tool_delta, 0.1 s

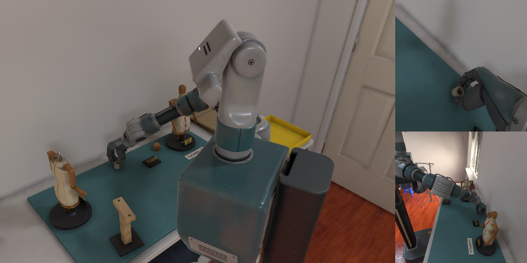R -271 856 1086, 0 100 1, -79 -1 61, 18, tips 16 30 124, 24 64 125, 6 61 125, -10 40 62, -21 40 56. Base. Camera 891, 3 54 84, 100 -5 0

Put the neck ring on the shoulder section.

R509497479500500500485t501512497i499494498m500494497r500500497l500500499 B500500500
